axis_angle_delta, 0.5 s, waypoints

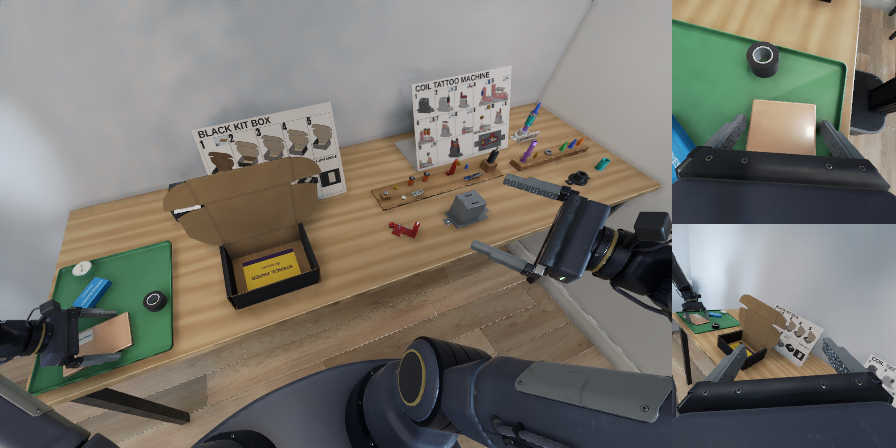R 230 -363 403, 84 53 -12, 53 -75 40, 110. L 455 401 21, 10 -59 -80, -99 -16 0, 108. Base. Camera 42 -26 747, 58 -22 -78, -36 -93 0

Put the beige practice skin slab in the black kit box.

right position: 0.0 0.0 0.0; rotation: 0.52 -0.85 0.02 0.1
left position: 0.0 0.1 0.0; rotation: -0.50 0.85 0.17 0.1; gripper: 8.4
base: 0.0 0.0 0.0
